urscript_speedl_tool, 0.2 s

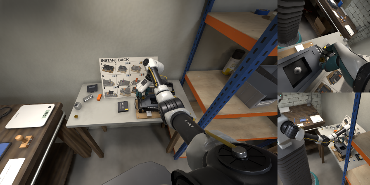R 30 597 529, 0 100 0, -84 0 -54, 15, tips 15 31 124, 24 61 125, 6 61 125, -10 41 64, -21 39 58. Base. Head -26 46. Camera 1537, 0 72 69, 100 0 0

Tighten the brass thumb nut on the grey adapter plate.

speedl(in_tool([-0.002, -0.001, -0.001, 0.01, 0.01, 1.56]), a=5)
rq_move(255)
set_thumb([0.002, 0.005, -0.002])
set_index([0.000, -0.006, -0.001])
set_middle([0.000, 0.000, 0.000])
set_ring([0.000, 0.000, -0.007])
set_little([0.001, 0.000, -0.007])
set_base([0.000, 0.000, 0.00])
set_head([0.00, 0.00])
